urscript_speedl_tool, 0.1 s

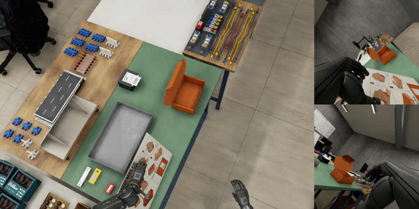R 278 1641 245, -27 69 67, -10 -71 70, 66, tips 13 0 105, 18 79 105, 3 79 105, -11 79 102, -23 80 90. L -195 1533 322, 5 93 36, -27 36 -90, 50, tips 13 -8 104, 17 -70 105, 4 -71 106, -10 -71 102, -23 -73 91. Base. Camera 1853, -7 91 42, 100 8 0

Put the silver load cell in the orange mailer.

speedl(in_tool([0.000, 0.000, 0.000, 0.00, 0.00, 0.00]), a=5) # right
rq_move(47) # right
set_thumb([0.000, 0.000, 0.000]) # right
set_index([0.000, 0.000, 0.000]) # right
set_middle([0.000, 0.000, 0.000]) # right
set_ring([0.000, 0.000, 0.000]) # right
set_little([0.000, 0.000, 0.000]) # right
speedl(in_tool([-0.243, 0.070, -0.022, 0.13, 0.00, -0.73]), a=5) # left
rq_move(98) # left
set_thumb([0.000, 0.000, 0.000]) # left
set_index([0.000, 0.000, 0.000]) # left
set_middle([0.000, 0.000, 0.000]) # left
set_ring([0.000, 0.000, 0.000]) # left
set_little([0.000, 0.000, 0.000]) # left
set_base([0.000, 0.000, 0.00])
